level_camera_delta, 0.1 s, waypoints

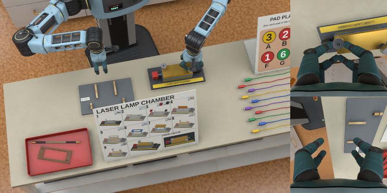R -220 1688 869, 0 100 0, 16 0 -99, 70, tips 19 -43 131, 19 43 131, -19 43 131, -19 -43 131. L 187 1736 884, 0 100 1, -100 0 -1, 19, tips 19 17 129, 19 -18 130, -19 -5 125, -19 4 125. Base. Camera 2625, -1 92 39, 100 1 0

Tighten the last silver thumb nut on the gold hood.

R499500499500500500500t500500500i500500500m500500500r500499500 L509499496499549500486t499465478i500551456m500534469r500465469 B501499500
